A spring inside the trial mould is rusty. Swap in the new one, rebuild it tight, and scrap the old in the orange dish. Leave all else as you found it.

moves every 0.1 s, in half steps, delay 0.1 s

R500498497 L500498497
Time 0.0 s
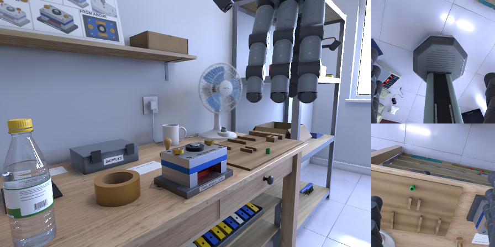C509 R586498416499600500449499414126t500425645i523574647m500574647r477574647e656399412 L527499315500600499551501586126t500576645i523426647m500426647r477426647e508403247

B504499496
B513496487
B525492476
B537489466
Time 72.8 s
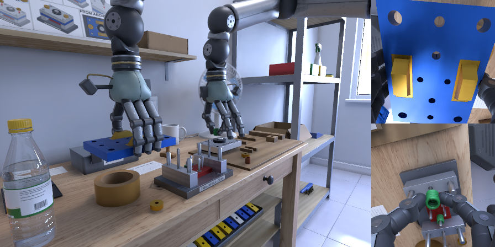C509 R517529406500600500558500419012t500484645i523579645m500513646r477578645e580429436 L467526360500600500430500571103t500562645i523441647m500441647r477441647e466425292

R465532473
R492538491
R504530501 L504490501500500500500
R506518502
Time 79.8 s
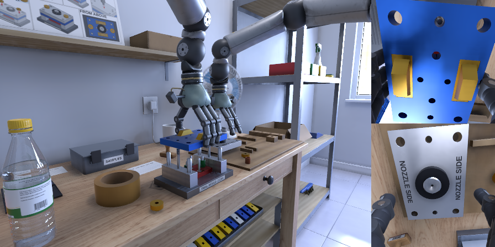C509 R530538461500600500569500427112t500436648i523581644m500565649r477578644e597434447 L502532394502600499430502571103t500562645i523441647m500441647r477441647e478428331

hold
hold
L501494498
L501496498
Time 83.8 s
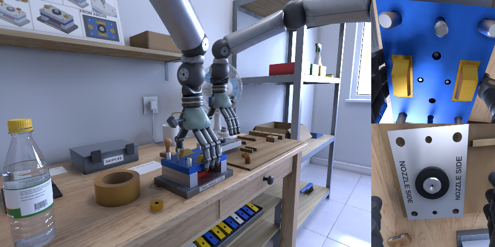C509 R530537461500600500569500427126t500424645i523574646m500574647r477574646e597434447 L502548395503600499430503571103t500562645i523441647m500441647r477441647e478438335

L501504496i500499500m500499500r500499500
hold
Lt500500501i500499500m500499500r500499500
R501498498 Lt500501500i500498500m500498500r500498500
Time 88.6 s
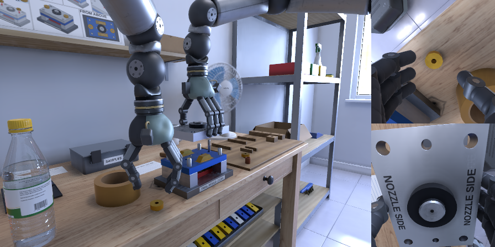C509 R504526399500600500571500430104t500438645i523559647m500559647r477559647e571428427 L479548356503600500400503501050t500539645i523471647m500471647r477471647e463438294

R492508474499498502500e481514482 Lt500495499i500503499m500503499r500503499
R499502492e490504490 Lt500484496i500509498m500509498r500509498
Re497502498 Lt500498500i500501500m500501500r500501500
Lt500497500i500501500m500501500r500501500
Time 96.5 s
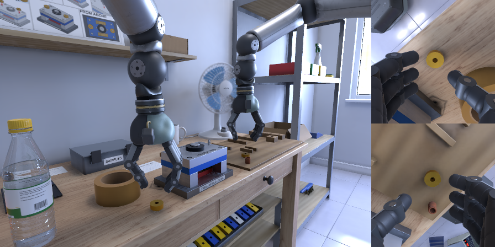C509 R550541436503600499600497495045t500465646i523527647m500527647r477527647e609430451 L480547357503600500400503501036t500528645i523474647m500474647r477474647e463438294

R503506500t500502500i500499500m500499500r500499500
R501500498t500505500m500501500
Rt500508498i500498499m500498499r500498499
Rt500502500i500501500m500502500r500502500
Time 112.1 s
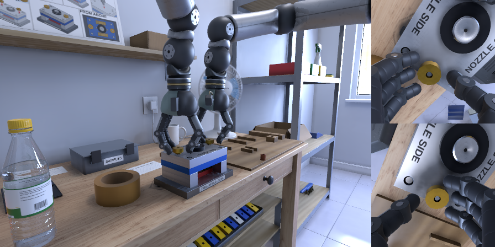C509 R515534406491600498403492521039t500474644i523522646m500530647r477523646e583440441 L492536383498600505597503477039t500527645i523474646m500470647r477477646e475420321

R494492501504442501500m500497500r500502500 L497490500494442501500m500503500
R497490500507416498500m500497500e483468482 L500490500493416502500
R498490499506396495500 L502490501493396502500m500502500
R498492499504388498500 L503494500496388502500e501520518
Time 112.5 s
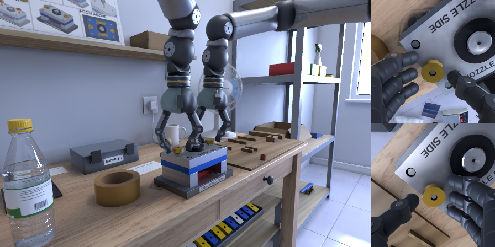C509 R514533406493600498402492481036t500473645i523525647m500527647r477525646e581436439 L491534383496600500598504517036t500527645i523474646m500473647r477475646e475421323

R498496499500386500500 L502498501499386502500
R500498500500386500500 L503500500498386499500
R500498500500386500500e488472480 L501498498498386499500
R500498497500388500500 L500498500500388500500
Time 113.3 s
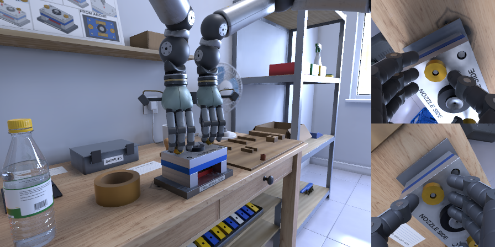C509 R513532406501600494533494406035t500473645i523525647m500526647r477526646e576424431 L491534383502600495469506595035t500527645i523474646m500474646r477474646e472432322

R500496497500386500500 L501498498500386500500
R504498498500386500500e484488475 L501498498500386500500e490518487
R504498498499386502500e490502490 L501498498498386499500e494504488
R503498500499388502500e492500491 L503498500498388499500e496502489
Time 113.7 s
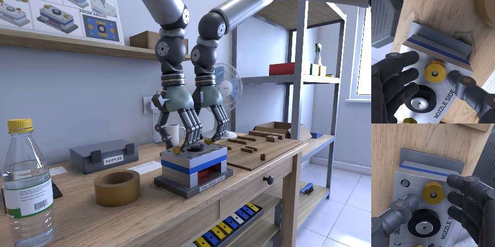C509 R514532405506600497593494464035t500473645i523525647m500526647r477526646e572418424 L491534383506600498407506537035t500527645i523474646m500474646r477474646e470435318

R503500500500388500500t500501500i500498500m500498500r500499500e490496487 L503498500500388500500t500499500i500501500m500501500r500501500
R504504498502388501500t500505500i500495500m500495500r500495500e492504494 L501504498500388500500t500495500i500505500m500505500r500505500
R504508498500390500500t500508500i500491500m500491500r500492500e496508499 L500508497498390499500t500492500i500508500m500508500r500508500
R503508500500406500500t500510500i500495500m500495500r500490500e497508500 L501510498498406499500t500490500i500510500m500510500r500510500e498504499
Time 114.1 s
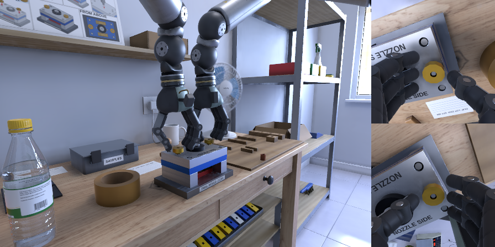C509 R514533405505600502588494547033t500474645i523524647m500524647r477525646e570418422 L491534383505600503411506455033t500526645i523475646m500476646r477476646e468437315

R503508500500432500500t500504500i500495500m500499500r500495500 L503506500500432500500t500495498i500502499m500503499r500502499e502492501
R501506498500488500500t500498500i500496500m500500499r500496500 L500504497500488500500t500488495i500504498m500507497r500504498
R498504496500544500500t500509497i500495499m500492498r500497499 L498504496500544500500t500479490i500507496m500512495r500508496
R497502498500584500500t500519492i500491496m500486496r500493497 L498502499500582500500t500479491i500508497m500515495r500509497
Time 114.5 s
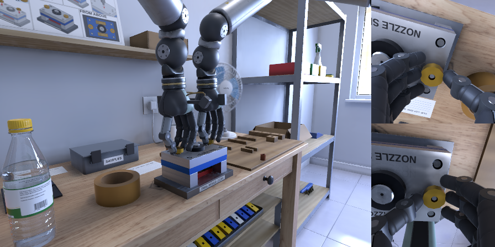C509 R514534405504600504559494581027t500479645i523517647m500523647r477516646e570419422 L491536383504600505440506421024t500520644i523482645m500478647r477483646e468437314

R498500499500604500500t500526488i500489495m500483495r500489495 L500500503502604501500t500480491i500509497m500519494r500509497e509482517
R502500501500612500500t500521490m500481494r500491496 L502498504502612501500t500482492i500506499m500521494
R505500504500614500500t500520491i500494498m500478493r500494498 L505500504500614503500m500522493
R506500502500612500500m500476492 L508500503500614503500t500482492m500523493r500502500
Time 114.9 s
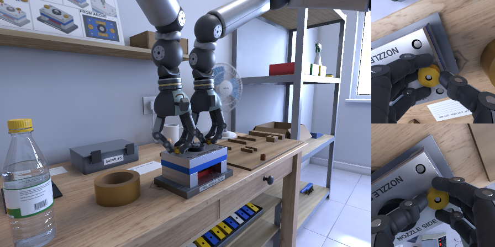C509 R512535405506600501598494521022t500485643i523506642m500525647r477507642e570426426 L490536383506600501402506481022t500515643i523492642m500476647r477492642e469434316

R506500502502614501500m500477493e515536527 L510500503499614502500i500501500r500502500
R507500501502614501500t500517492e516524522 L510500503500614500500i500501500
R508500499500614500500t500516493i500501501m500478493r500501501 L512500501502616501500
R508500499500614500500t500515493e519530525 L511500499502614501500
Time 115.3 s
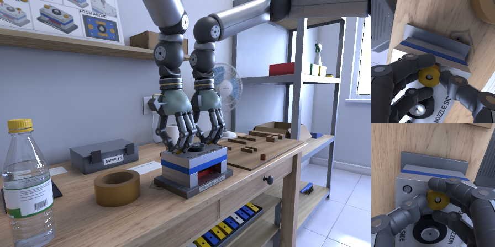C509 R512535407504600496580494440022t500485643i523504642m500525647r477505642e574432432 L490536384505600496421506561022t500516643i523494642m500477647r477495642e473429322

R508502499500612500500t500514494i500502501m500479494r500502501 L512500497500612500500
R508502496502614501500t500513494i500502501m500480494 L512500497500614503500
R508502496502612501500t500512495i500502501r500502501e515528517 L512502494502614501500e513490515
R508502496502612501500i500502501m500481495e511506509 L511500493500612500500t500480491i500501500m500523493r500501500e504502505
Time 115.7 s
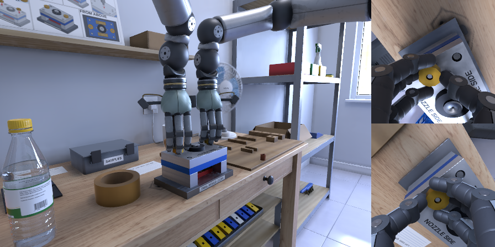C509 R513535407500600494506494400022t500485643i523505643m500524647r477506643e578439437 L491536385500600494495506600022t500516643i523494642m500477647r477495642e477423327

R506502495500610500500e506504505 L509502492500608500500e502502504
R506500495500608500500t500512495e504516505 L509502492500610500500e498504499
R505500496501608498500e500512503 L507500491500610500500e498498496
R504500495499610502500e500496500 L504500488503610500500t500482492e489502481
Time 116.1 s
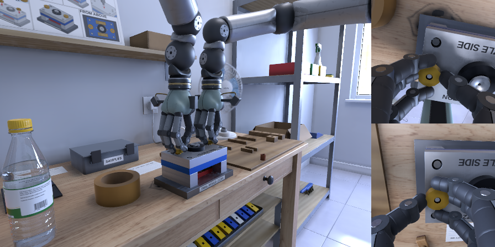C509 R514534407495600496430494429022t500485644i523507643m500524647r477507643e581441440 L492536385496600496571506570022t500516643i523495642m500476647r477496642e478422328

R504500495498612503500t500510496m500483495e506498505 L503500487507610498500t500485494m500521494e484502472
R502498497495598504500t500504499m500493499e506498505 L501500488508598496500t500494498m500509498
R502498497494578501500t500499500m500501500e505496504 L500500490507578498500t500500499m500501500
R503498500497548500500i500501500r500501500 L501500493504546498500t500500499i500499500m500499500r500499500
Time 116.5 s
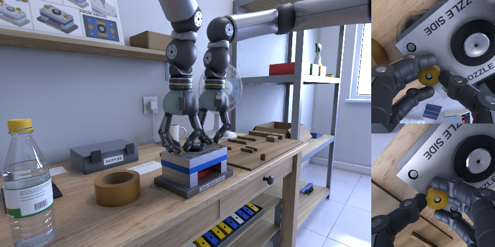C509 R515534406492600498400492500023t500484644i523507644m500524648r477507644e583440441 L492536384496600503600504498022t500516644i523495642m500476647r477496642e476421323

Rr500502500 L501500496501516498500t500500499i500498500r500498500
Rt500499500i500502500m500500499 Lt500501500m500499500
R501498498500500500500t500498499i500504500m500502499r500503500 L501498498500500500500t500502500i500497501m500498500r500497501
Rt500493500i500511501m500506499r500509501 Lt500507501i500491502m500495500r500491502
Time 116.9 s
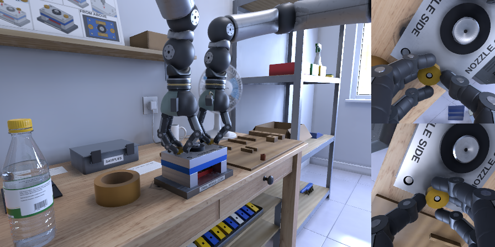C509 R515534406491600498403492521026t500483644i523507643m500526648r477509644e583440441 L492536383498600505597503477026t500518643i523494642m500474648r477495642e475420321

Rt500490500i500519502r500514502 Lt500510501i500485503m500495499r500484503
Rt500492501i500521503m500503500r500513503 Lt500508501i500485503m500498499r500484503
Ri500510502m500499500r500509502 Li500489503m500501500
R501498498500498500500m500497500r500505501 L501498498500498500500i500493502m500502500r500493502
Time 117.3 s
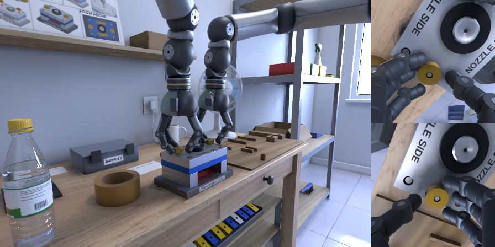C509 R515534406491600498403492522039t500475644i523523645m500531647r477520645e583440441 L492536383498600505597503477038t500525644i523481645m500470647r477481645e475420321

R500496500502478501500i500498501m500496500 L500496500497476500500m500503500
R496492502503448500500r500502500 L497492500494448501500m500503499
R494488501505420496500i500499500m500497499e483470482 L499488502493422502500
R496488499507400498500m500498500e480462477 L502488501492400504500m500502500
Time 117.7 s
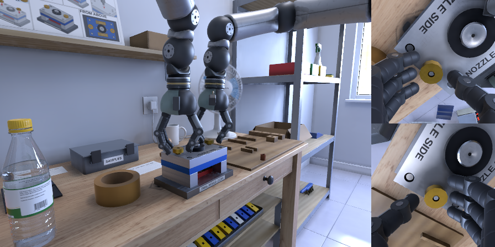C509 R514534406492600498400492502037t500473645i523526647m500528647r477525646e582438440 L491535383497600503600503497037t500527645i523475647m500472647r477475647e475421322

R500492497504390498500 L503492500495390504500
R501496498501388498500 L503496500499388502500
R500498500500388500500 L501500498500388500500
R498498499499388502500e486472482 L500500500498388499500e492526501
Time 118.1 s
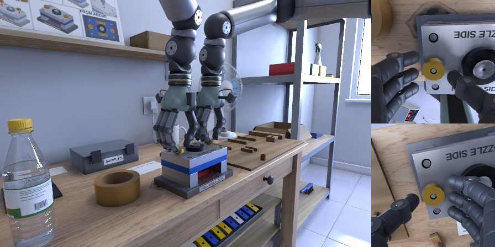C509 R514532406496600496430495429036t500473645i523526646m500526647r477526646e579431436 L491534383496600496572506570035t500527645i523475647m500474647r477475647e475425324

R500498497500386500500 L500498500498386499500
R501498498500386500500 L501498498500386500500
R501498498499386502500 L501498498500386500500
R500496497499388502500e480470467 L500498500500388500500e493516492
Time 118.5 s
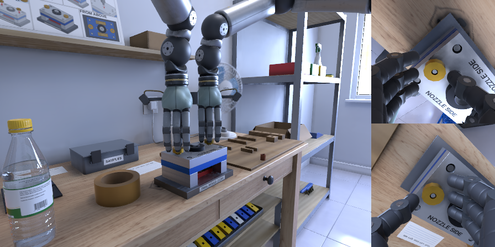C509 R514532406500600494508494400035t500473645i523526646m500526647r477526646e576425432 L491534383500600494494506600035t500527645i523475647m500474647r477475647e472431323

R500496497500388500500 L503500500498388499500e496502492
R501498498502386501500 L501498498498386499500
R502498497500386500500e485494481 L501496498500386500500e489520484
R504498498500386500500e489506491 L501498498500386500500e493504487
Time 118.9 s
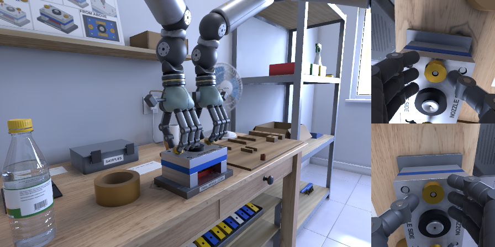C509 R513532406504600496580494441035t500473645i523526646m500526647r477526646e572418425 L491534383505600496421506561035t500527645i523475647m500474647r477475647e470434320

R503500500500386500500e492506494 L500500500498386499500
R503498500499388502500i500499500m500498500r500499500 L503498500498388499500i500501500m500501500r500501500e491518485
R504502498500388500500t500504500i500496500m500495500r500496500e493500492 L504502498500388500500t500496500i500505500m500505500r500504500
R504506498500388500500t500507500i500492500m500492500r500492500e494510501 L501506498500388500500t500493500i500508500m500508500r500508500e495516491
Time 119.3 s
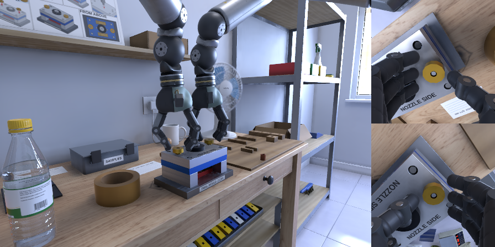C509 R514533406506600500597494523035t500473645i523526646m500526647r477526646e571417422 L491534383506600501402506479035t500527645i523475647m500474647r477475647e468436316

R506512499500402500500t500510500i500490500m500494500r500490500e496510502 L501512498498402499500t500490500i500505500m500505500r500505500e500502497
R504510501500424500500t500504500i500495500m500494500r500495500e498512506 L503508500500424500500t500496500i500505500m500505500r500505500e503502500
R501506498500476500500t500499500i500495500m500499499r500495500e497522510 L500506497500476500500t500501500i500502500m500502499r500502500e501502498
R498504496500534500500t500507498i500498499m500494498r500498499 L498504496500534500500t500493498i500504499m500507498r500504499
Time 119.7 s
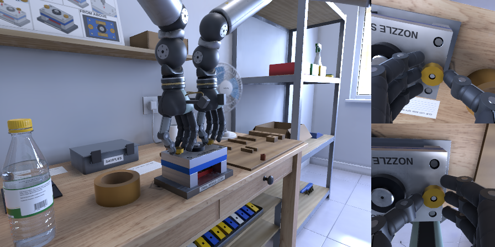C509 R514534405504600504557494582025t500479645i523517647m500521647r477517646e570419423 L491536383503600505441506419025t500521645i523481647m500478647r477481647e468438314

R498504496500578500500t500517493i500493497m500489496r500493497 L497502498500578500500t500483493i500508497m500512496r500508497
R498500499500602500500t500525488i500489495m500483494r500489495 L498500499500602500500t500475488i500512495m500517494r500512495
R500500500500614500500t500522489m500482494 L502498501502612501500t500479490e513478523
R503500502500616500500i500493498m500479494 L503498502502614501500t500480491i500507498m500521494r500507498
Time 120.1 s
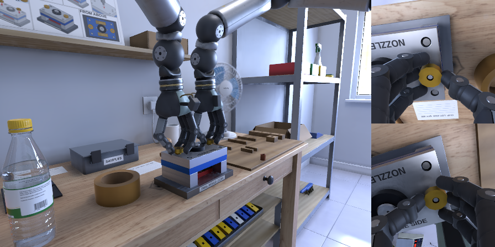C509 R513535405506600502589494546022t500483643i523511644m500523647r477511644e570425426 L490536383506600502410506456022t500517643i523489644m500477647r477489644e468436315

R506498502500612500500t500519492m500477493 L508496503500612503500m500522493
R506498502502612501500e511524519 L509496502500612503500m500523493
R507498501502612501500 L510498500502614501500i500502500r500502500
R507500501500612500500 L510498500502616501500t500481492i500501500r500501500
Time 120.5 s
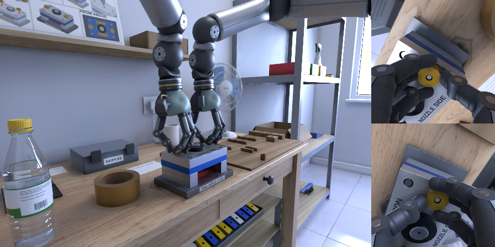C509 R512535406505600497592494462022t500485643i523504642m500524647r477505642e573432431 L490536384506600498408506539021t500516643i523496642m500476647r477495642e471430320

R507500501500612500500t500518492r500499501e519532525 L511498499499614502500t500482492m500521493r500500501
R508500499502614501500t500517493i500501501r500500501 L511498499500614503500t500483493i500499501m500520494r500498501
R507500498502614501500t500515493m500478493r500501501e515512514 L511498496502614501500t500484493i500498501m500519494
R508500496500612500500t500514494i500502501m500479494e513506510 L511498496500614500500t500485494i500497501r500498501e515486517
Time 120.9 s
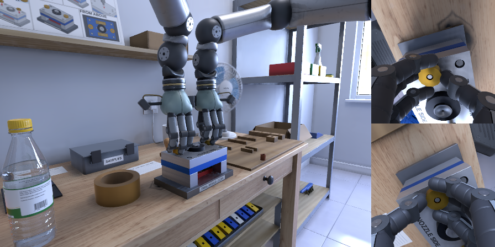C509 R513535407501600494531494405022t500485644i523504642m500524647r477505642e577438436 L490536385502600494470506595022t500516644i523496642m500477647r477496643e476425326

R508500496500610500500t500513495i500502501m500481495r500502501e513518513 L511498493500612500500t500486495m500518495r500498501e504504508
R505500496502610501500t500511495i500503501m500480494r500502501e510520510 L509500492502610501500t500487495m500517495e504500505
R506500495503610500500t500511496m500481494r500502501e503506502 L509500492502610501500i500499500r500498500e500500500
R506500495501608498500r500502501e502506501 L509498492500608500500t500487495i500499500e498498496
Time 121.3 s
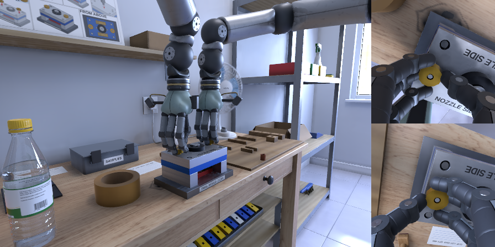C509 R514535407497600495450494414022t500484644i523506643m500524647r477506643e581440439 L491536384497600495552506585022t500517644i523494643m500477647r477494644e478422327

R504500495499608502500t500510496e503496502 L506498492503608500500t500488495
R505498496498610503500m500482495e506490502 L505498491507612498500t500487495
R505498496495600504500t500505498m500492498 L503498490507602498500t500494498m500508498
R504496498493584502500t500501500m500500501r500499500 L502498491507582498500t500501500m500501500
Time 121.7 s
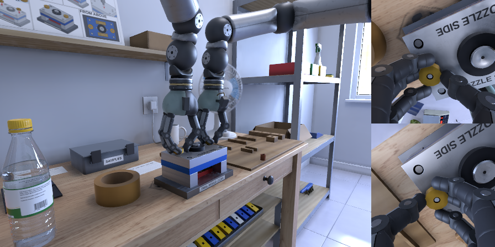C509 R515535406493600498403493479022t500484644i523507644m500524647r477508644e582439440 L492536384495600501598504519022t500517644i523493643m500477648r477492643e477419325

R503498500497554500500t500499500m500501500r500500499 L502498494504552498500m500499500
R503498500500522500500t500499500i500501500r500501500 L504498495501522498500t500501500i500499500r500499500
R501498498500504500500t500499500i500502500m500500499r500502500 Lt500501500i500498500r500498500
Rt500498500i500503500m500500499r500503500 L501498498500500500500t500502500i500498500m500500499
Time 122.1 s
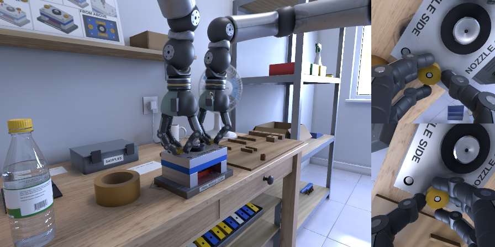C509 R515534406491600498403492521026t500483644i523507644m500526648r477508643e583442441 L492536383498600505597503477026t500518644i523492643m500475648r477492643e477418322

Rt500494500i500509501m500504499r500507501 Lt500505500i500492501m500496499r500493501
Rt500490500i500518502m500507499r500513502 Lt500508500i500483502m500494499r500487502
Rt500492500i500520502m500505499r500513502 Li500484502m500495499r500486502
Ri500512502m500501500r500510502 Li500490502m500499500r500490502
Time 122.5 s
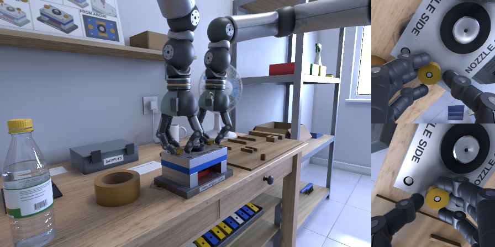C509 R515534406491600498403492521034t500478644i523516644m500529647r477514644e583442441 L492536383498600505597503477033t500522645i523485644m500472647r477486644e477417322

Ri500504501m500498500r500506501 Lm500502500r500494501
R498494499502482501500i500499501m500496500e493472492 L500496500499482502500m500504500r500497501
R494490501503454500500m500496500e488454486 L499492502496454502500i500499501m500504500
R494488501504426498500m500496500r500501501e485460483 L499488502494426501500e491530508
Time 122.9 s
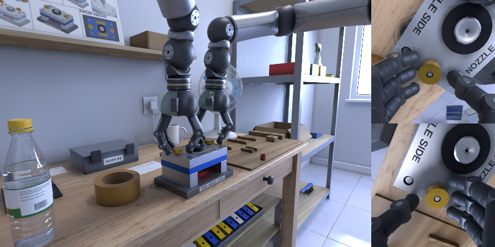C509 R515534406491600498402491516039t500473644i523527646m500530647r477524646e583440441 L492536383497600505598503483038t500527645i523475646m500471647r477476646e477417322

R498490499505404496500e483468482 L500488500493404502500r500499500e491538511
R498492499505394496500r500501500e485476483 L500492500493392502500
R500496500503390500500e492488491 L503496500496390502500
R501498498500390500500 L503498500497390500500
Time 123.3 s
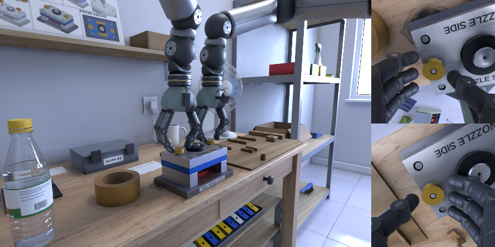C509 R514532406495600497413494451036t500473644i523526647m500526647r477525647e580432437 L491534383495600497587505548035t500527645i523474647m500474647r477474646e475423324

R501498498500390500500 L502498501500390500500
R500498497500386500500e484470478 L501498498500388500500e494520498
R500498497499386502500 L501498498500388500500
R500496497499388502500 L500498500500386500500
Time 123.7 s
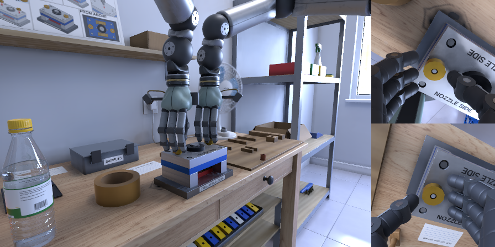C509 R514533406498600495480495402036t500473644i523526647m500526647r477526646e578427434 L491534383499600494522506597035t500527645i523474647m500474647r477474646e474428324

R501496498500386500500e477470467 L500500500498386499500e489526489
R501498498500386500500 L501500498498388499500
R500498497500386500500 L501498498500386500500e491516488
R501498498500386500500e482486474 L501498498500386500500
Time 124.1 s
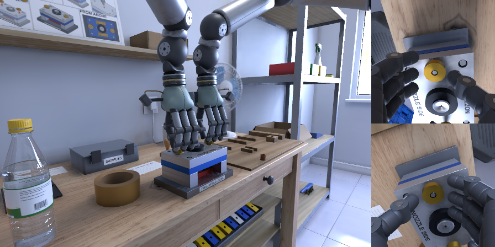C509 R514532406503600495561494421036t500473644i523526647m500526647r477526646e574420427 L491534383504600495441506580035t500527645i523474647m500474647r477474646e471433321

R502496497500388500500e487498485 L501498498500388500500e494502488
R504498498500386500500e490502490 L501498498498386499500e494502488
R504500498499386502500e493500492 L503496500498386499500
R504502498499386502500t500503500i500496500m500496500r500497500e493502492 L503502500500386500500t500497500i500504500m500504500r500503500
